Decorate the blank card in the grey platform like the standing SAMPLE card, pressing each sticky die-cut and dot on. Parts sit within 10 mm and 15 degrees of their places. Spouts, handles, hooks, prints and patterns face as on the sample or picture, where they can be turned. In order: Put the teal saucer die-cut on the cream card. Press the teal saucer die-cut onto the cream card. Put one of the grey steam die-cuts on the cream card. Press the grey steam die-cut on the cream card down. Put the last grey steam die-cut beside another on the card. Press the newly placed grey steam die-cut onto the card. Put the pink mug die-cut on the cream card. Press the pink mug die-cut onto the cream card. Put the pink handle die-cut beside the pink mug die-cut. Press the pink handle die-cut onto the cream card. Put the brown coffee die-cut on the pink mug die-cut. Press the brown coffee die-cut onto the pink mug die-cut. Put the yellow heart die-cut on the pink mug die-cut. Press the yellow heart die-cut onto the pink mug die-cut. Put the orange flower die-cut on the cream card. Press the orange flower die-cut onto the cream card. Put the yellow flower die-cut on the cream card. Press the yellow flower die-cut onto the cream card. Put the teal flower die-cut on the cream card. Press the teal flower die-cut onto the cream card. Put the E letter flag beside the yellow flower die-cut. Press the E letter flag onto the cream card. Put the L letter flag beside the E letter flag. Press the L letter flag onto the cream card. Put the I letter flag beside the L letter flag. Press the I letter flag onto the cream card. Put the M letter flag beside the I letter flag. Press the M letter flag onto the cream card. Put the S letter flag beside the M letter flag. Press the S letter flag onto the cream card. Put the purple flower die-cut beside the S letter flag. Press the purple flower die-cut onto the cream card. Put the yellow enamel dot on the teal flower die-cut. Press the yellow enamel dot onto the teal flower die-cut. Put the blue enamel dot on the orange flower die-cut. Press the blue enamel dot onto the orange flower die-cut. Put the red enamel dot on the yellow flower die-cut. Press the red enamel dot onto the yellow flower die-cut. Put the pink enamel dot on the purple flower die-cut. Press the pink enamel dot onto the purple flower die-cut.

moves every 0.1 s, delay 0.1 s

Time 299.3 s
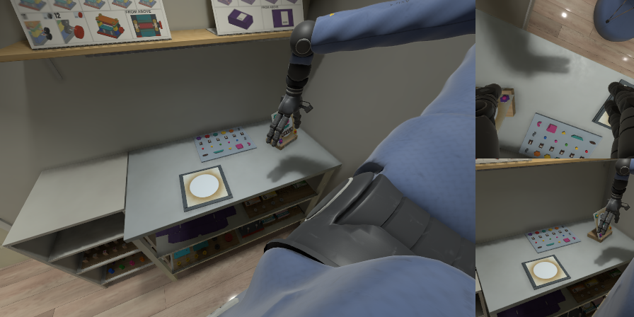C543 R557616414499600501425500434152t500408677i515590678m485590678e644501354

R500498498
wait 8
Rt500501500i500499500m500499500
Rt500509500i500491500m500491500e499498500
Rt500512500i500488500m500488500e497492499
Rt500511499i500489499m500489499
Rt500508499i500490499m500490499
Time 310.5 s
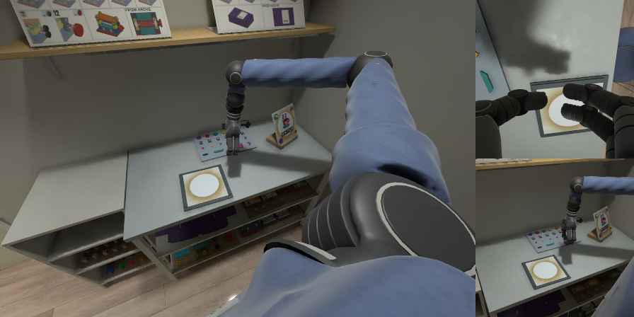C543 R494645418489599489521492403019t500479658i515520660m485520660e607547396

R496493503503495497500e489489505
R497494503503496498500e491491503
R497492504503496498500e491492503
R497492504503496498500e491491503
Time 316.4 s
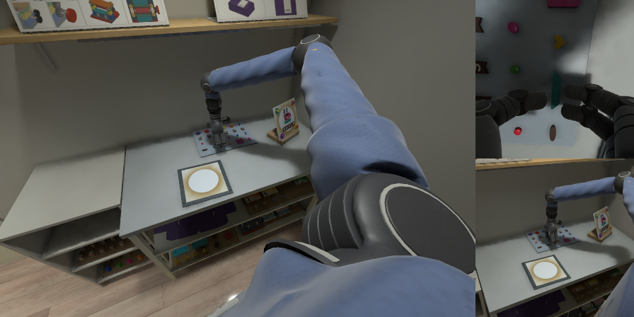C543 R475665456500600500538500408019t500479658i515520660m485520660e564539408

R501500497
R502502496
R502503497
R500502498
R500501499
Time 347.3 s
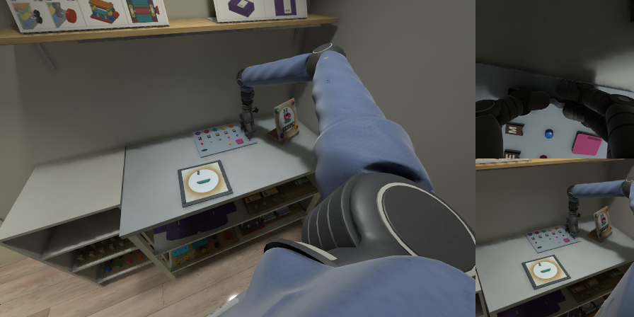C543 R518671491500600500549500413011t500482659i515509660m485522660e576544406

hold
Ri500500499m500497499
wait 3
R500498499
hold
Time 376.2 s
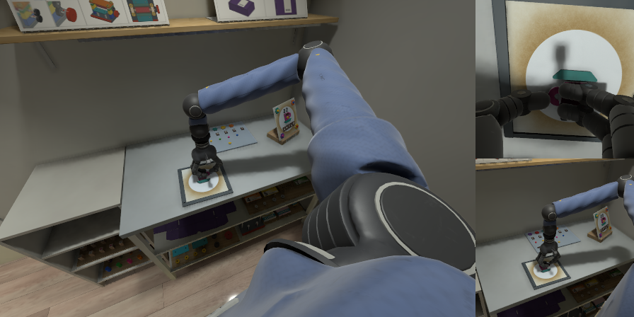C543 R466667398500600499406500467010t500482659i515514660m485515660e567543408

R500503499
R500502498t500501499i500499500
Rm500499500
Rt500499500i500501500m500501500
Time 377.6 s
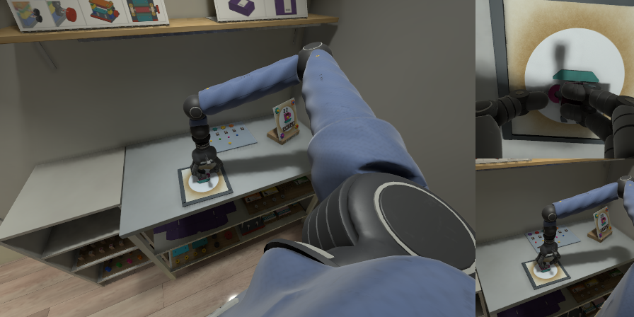C543 R466668398500600499406500467016t500480659i515518660m485518661e567544408

R490501496
R496505498
R499506499
R500505499
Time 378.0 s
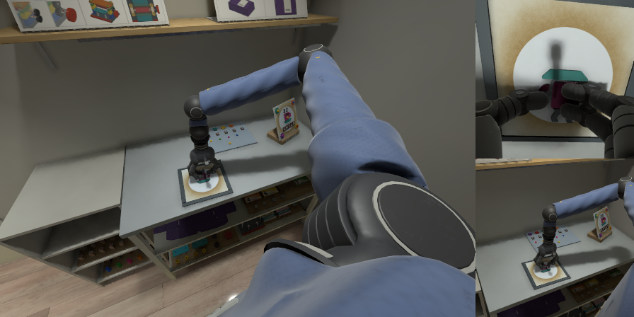C543 R463669397496600498406495467016t500480659i515518660m485518661e567546408

Re500502500
hold
hold
R500493500500499500500
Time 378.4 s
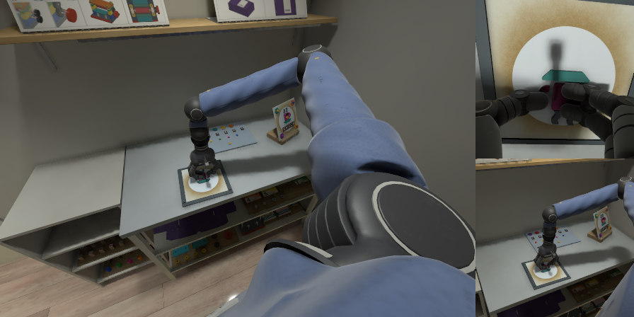C543 R463670397496600499406495467015t500481658i515518660m485518660e567546409

R500485503500496500500t500498502i500501500m500501500
R499481507500491500500t500499501
R498482510500486500500t500499500e500488499
R497486514500483500500
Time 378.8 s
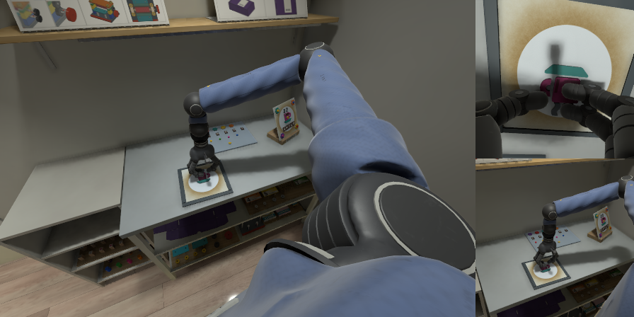C543 R463665399496600498408495460017t500479659i515518660m485519660e568543408

R496489517500482500500
R497492519500482499500
R497494519501483499500
R497495519501483500500
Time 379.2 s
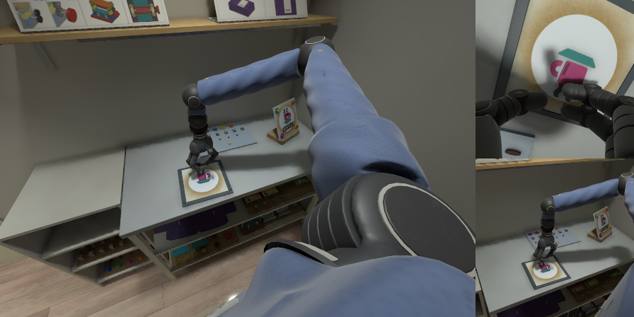C543 R461661407497600497422496437018t500479659i515519660m485519660e566540408

R497497519500483500500
R497498519501483500500e491496501
R497498519501483500500e490496501
R496498519501482500500e490497501
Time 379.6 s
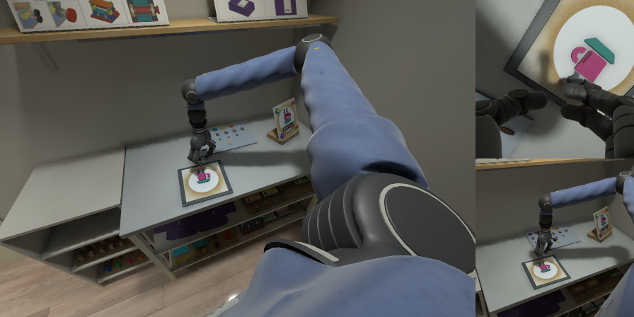C543 R460660416498600497441496419018t500479659i515519660m485519660e564538408

R497499519501482500500e490497500
R497498519501483500500e490497500
R497497519501483500500
R497498520501483500500
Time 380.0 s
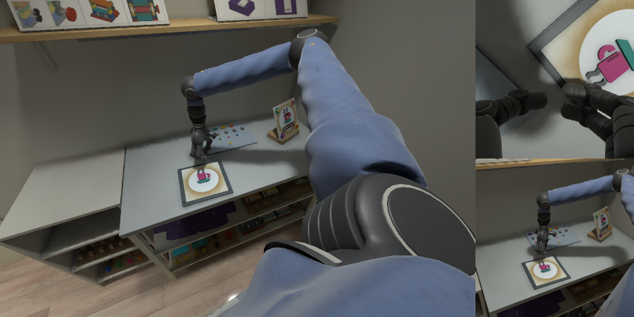C543 R459659424499600497465497406018t500479659i515519660m485519660e560535408

R497499519501483500500
R496499519501483500500
R496499519501483500500
R497500519501483500500
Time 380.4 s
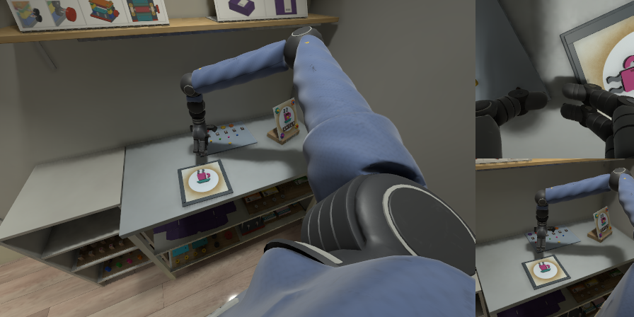C543 R457659434500600498490498401018t500479659i515519660m485519660e556534408

R497501519502482500500
R497503518502482501500e487499501
R497505517501483501500
R498509515501484500500
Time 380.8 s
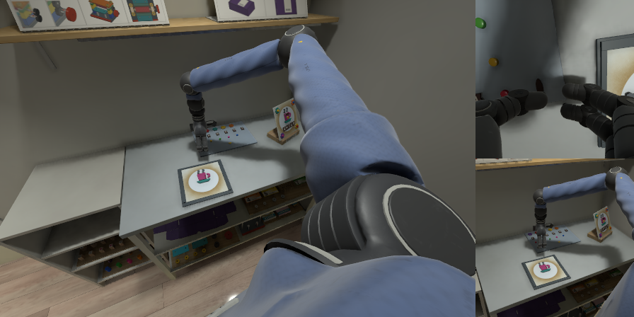C543 R456661442500600499517499402018t500479659i515519660m485519660e551533408

R499511510501485500500
R499507504501491500500
R500501500501497501500
hold
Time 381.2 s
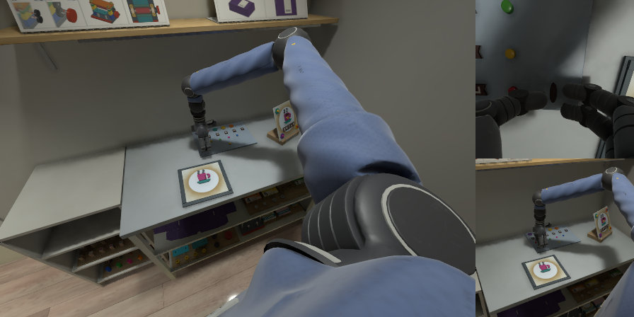C543 R455666448501600499537499407018t500479659i515519660m485519660e547535409

R500497499
R499498499
R498503499
R498507500
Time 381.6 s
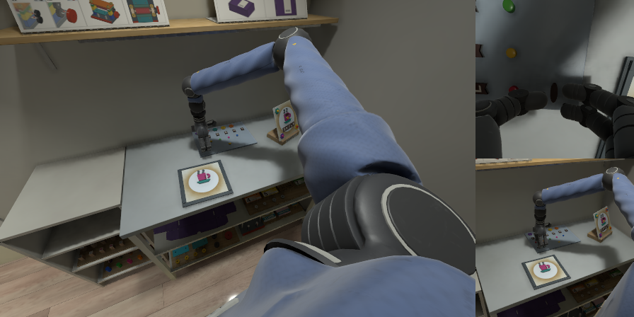C543 R455666448500600500537500407018t500479659i515519660m485519660e548535409

R498509500
R499508499500499500500
R500505498
R501503498
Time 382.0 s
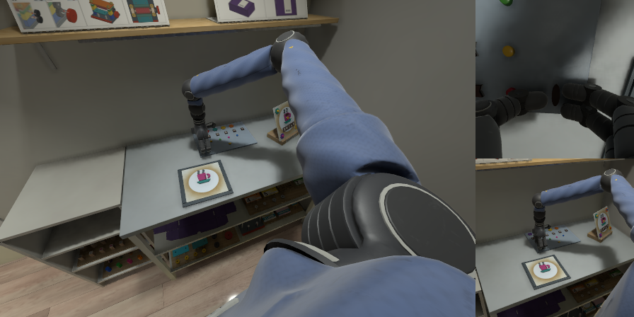C543 R454670448500600500538500407018t500479659i515519660m485519660e546537409

hold
hold
Rt500505500i500496500m500496500
Rt500506500i500495500m500495500
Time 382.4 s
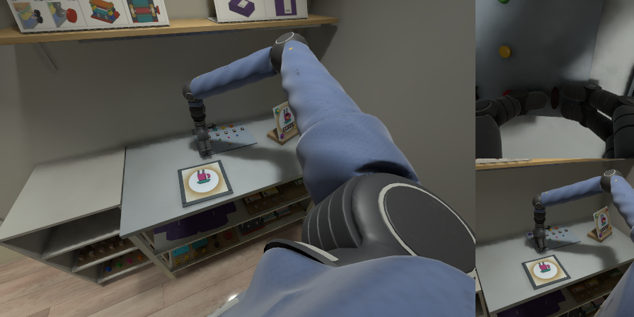C543 R455671448500600500538500408018t500479659i515519660m485519660e546538409

Ri500495500m500495500
Rt500504500i500495500m500495500
Rt500503500i500495500m500495500
Rt500499500i500495500m500495500
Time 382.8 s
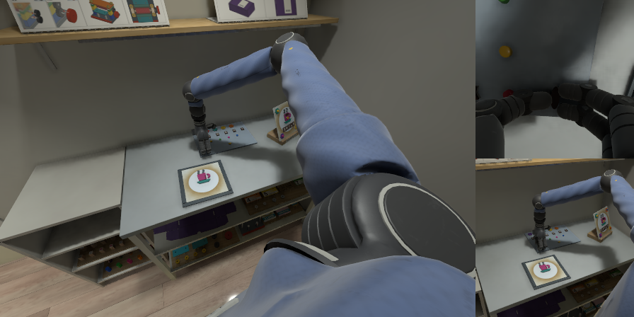C543 R455671448500600500538500408006t500485659i515513660m485514660e546538409

Rt500501499i500498499m500499499
Rt500504496i500497497m500497497
Rt500508495i500495496m500496496
Ri500494496m500495496
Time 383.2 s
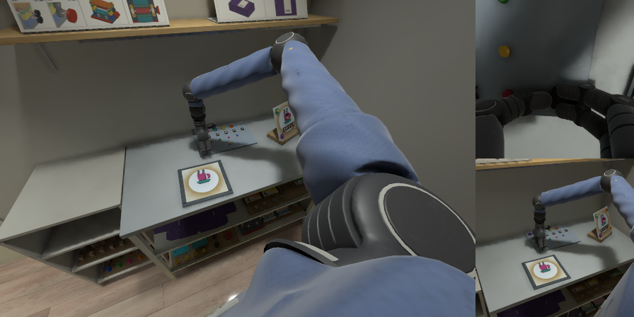C543 R455671448500600500538500408004t500485659i515512661m485512660e546538409

Rm500494497
Ri500493496
hold
hold
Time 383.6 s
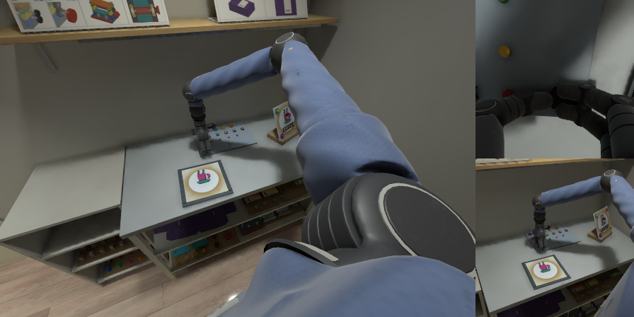C543 R455671448500600500538500408004t500486658i515512660m485512660e546538409

hold
R499498499500495500500e496507501
R499497499500489500500e499510501
R500497499500485500500
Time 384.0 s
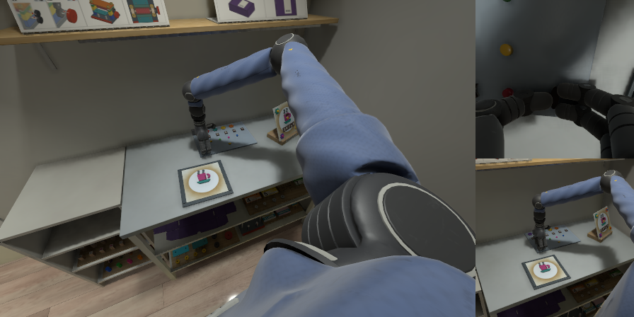C543 R454672448500600500543500410004t500485658i515512661m485511660e546539409

R501497498500483500500
R500497498500483500500
R500497499500483500500
R500496499501486500500
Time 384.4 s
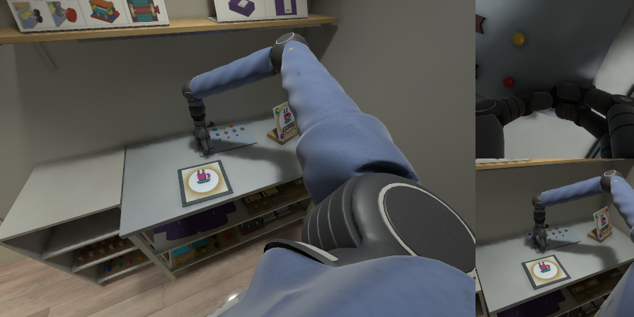C543 R454670448500600499564500423004t500485658i515512660m485512660e546538409

R500496499501489500500
R500495499500494500500
R500495498
hold
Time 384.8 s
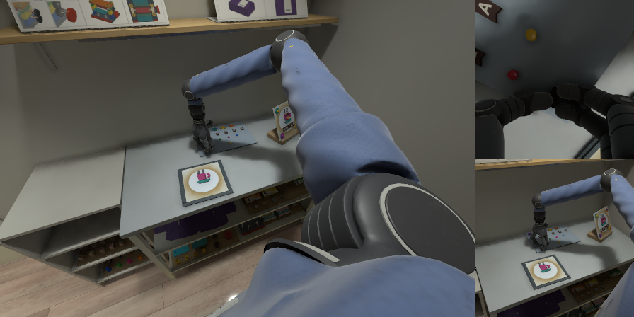C543 R455669448500600500574500432004t500485658i515512660m485512660e546536409

hold
R500498499
hold
R500497498t500506497
R500490496t500505498i500495497m500496497
R500483493500501500500t500504499i500496498m500497498
R501479484500505500500t500503499
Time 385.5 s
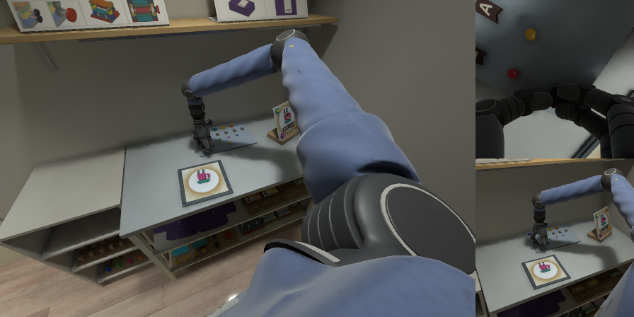C543 R455668447500600500574500432004t500485658i515512660m485512660e547535409

R501481474500508500500t500502499i500497498m500498499
R502486463500510500500
R503491455500512499500e511497499
R502495451500513499500i500498499
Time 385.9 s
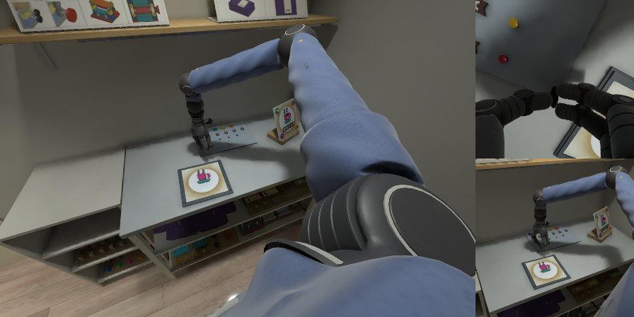C543 R455660437500600500566500425004t500485659i515511660m485512660e553533408

R502498450499513500500t500501499
R503500450499513500500
R503500452499513500500m500499499
R502501456499512499500t500502499m500499499e501504501
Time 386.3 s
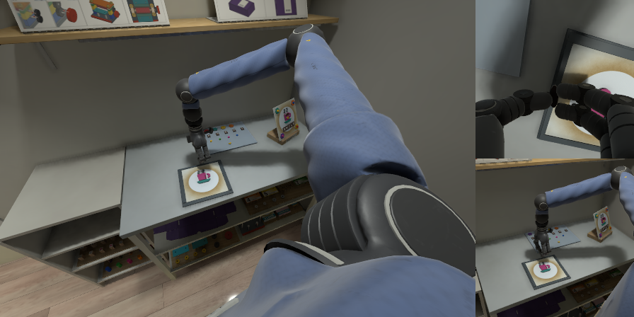C543 R456660416500600501550501413004t500485659i515511660m485511660e557533408

R501503464500510499500e498503501
R501507473499507500500e498506501
R501509481499505500500i500499500
R501506490499503500500
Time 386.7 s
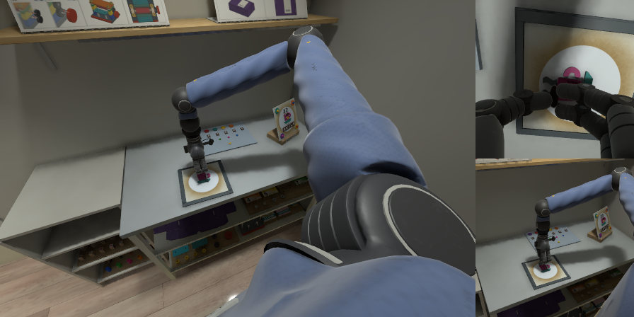C543 R457662401500600501536501407004t500485659i515511660m485511660e557534409

hold
R500498499
hold
R500499498
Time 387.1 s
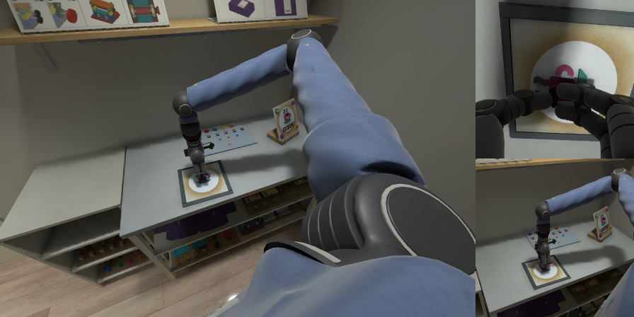C543 R457664398500600500533500406004t500485659i515511660m485511660e557536409

R499502498
R499506498501501500500
R499508499
R500508499
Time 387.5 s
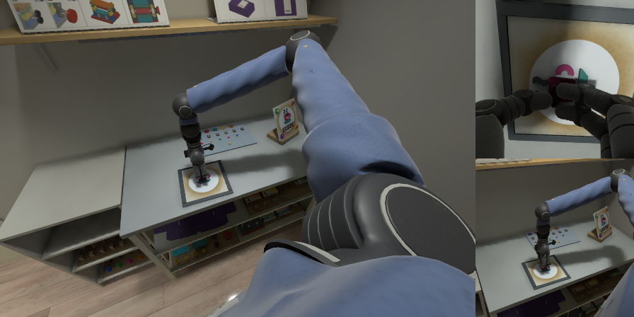C543 R457666398500600500533500405004t500485659i515511660m485511660e556537409

R500505499
R500502498m500499500
R500500498t500501500i500499500
Rt500499500i500501500m500501500
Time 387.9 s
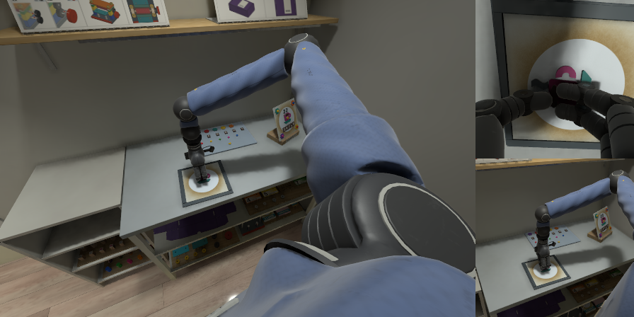C543 R457669398500600500533500405004t500485659i515511660m485511660e555538409

Rt500497500i500503500m500502500
Rt500496500i500504500m500504500
Rt500498500i500504500m500504500
Ri500503500
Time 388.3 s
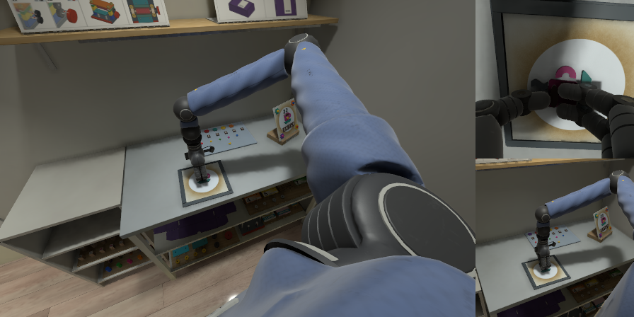C543 R457669398500600500533500405010t500482659i515514660m485514660e555539409

hold
hold
hold
R500493499
R500489498
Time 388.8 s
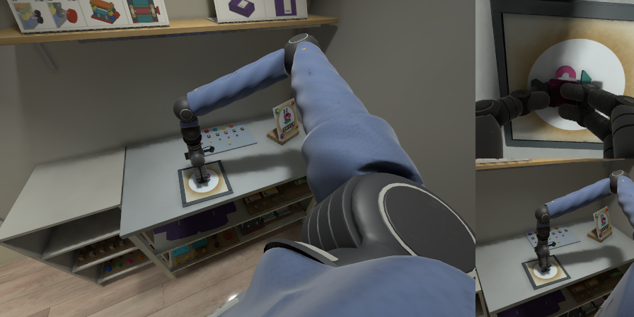C543 R457669398500600500533500405012t500482659i515516660m485516660e555539409

R502492493497500499500
R505497489495500498500
R504502492
R501505497499500499500
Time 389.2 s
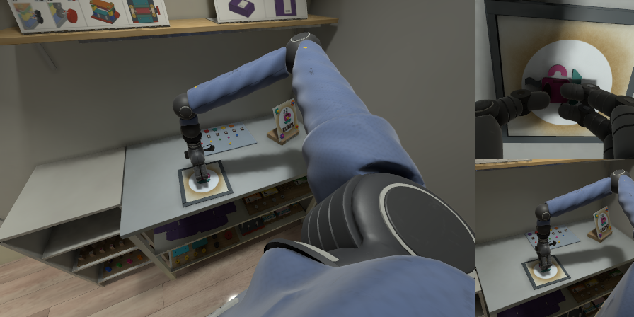C543 R458666396501600496533496406012t500482659i515516660m485516660e556538409

R500506499
R500504499
R500502498
hold
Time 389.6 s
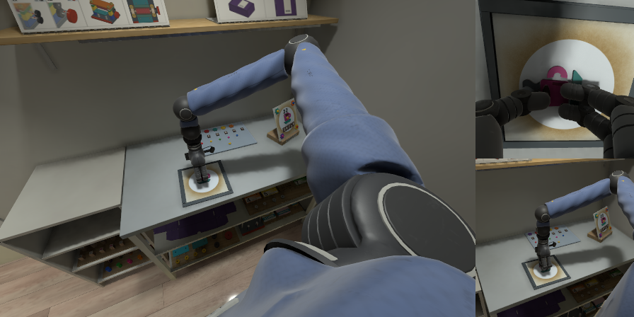C543 R458669396502600496533495406011t500483658i515516660m485516660e556539409

Rt500499501
hold
R501500499
R502493501e502494499
R504484505500502500500t500494502i500504500m500505500e507490498
R508479514500505500500t500495501
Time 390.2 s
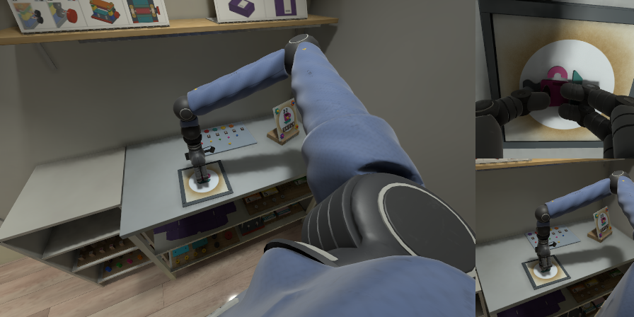C543 R459668396502600496533495406012t500482658i515516660m485516660e556538409

R514480523500508500500t500497500
R519486534501511500500m500501500
R522493541501513500500
R523497544501513500500e522504497
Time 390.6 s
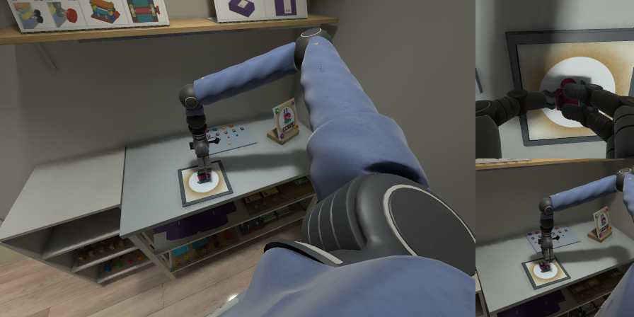C543 R464660406501600496522496402020t500478659i515520660m485521660e564535408

R523498544502513500500e519503497
R523498544502514500500e517503497
R524498545502514500500e516504497
R524498545502513500500e511505498
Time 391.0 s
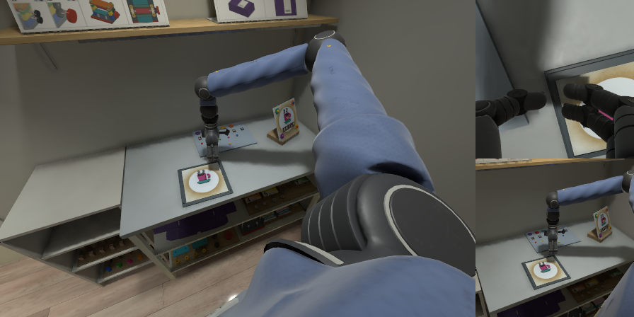C543 R475660426500600497501497400020t500478659i515520660m485521660e574536406

R524499544502513499500e508506499
R524499543502513499500e507505499
R523500543502513500500e502505500
R520502539502512500500
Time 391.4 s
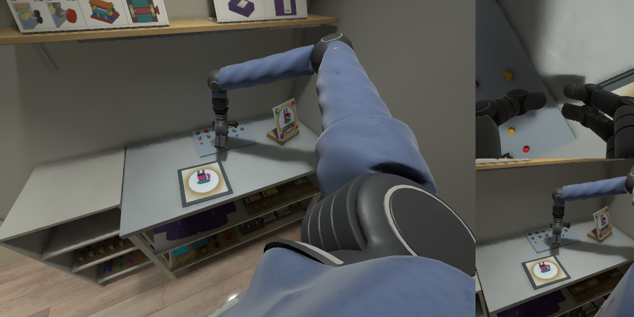C543 R485660446500600498481498402020t500478659i515520660m485521660e579538405

R517505532502510499500
R512510521502508499500
R507512512502506500500
R503508505501503500500
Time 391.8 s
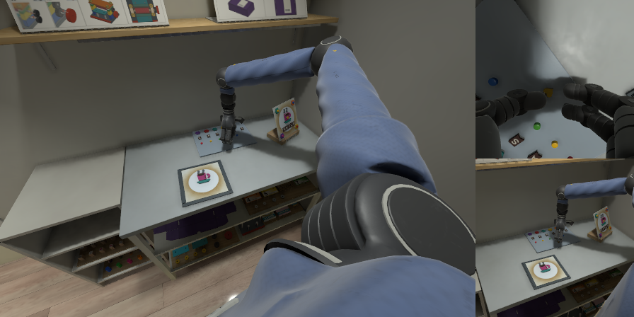C543 R493663461500600499466499406020t500478659i515520660m485521660e579540405

hold
hold
hold
hold
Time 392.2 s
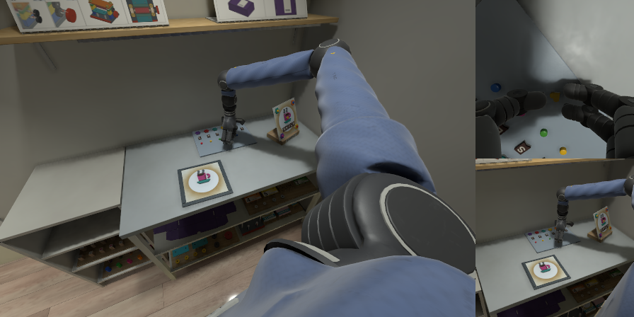C543 R493666463500600500463500407020t500478659i515520660m485521660e578541405

hold
R500503499500501500500
R501508498
R501510498
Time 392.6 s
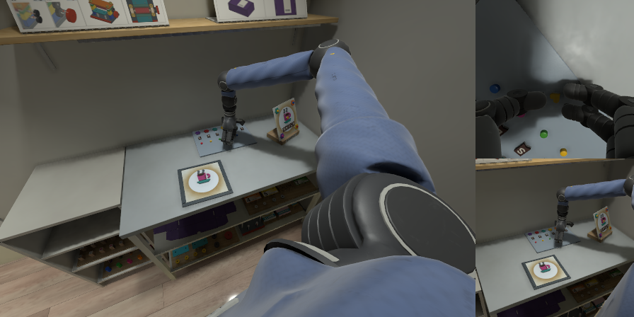C543 R494667463500600500463500407020t500478659i515520660m485521660e578542406

R500509499
R499506499
R500503499
R500500498
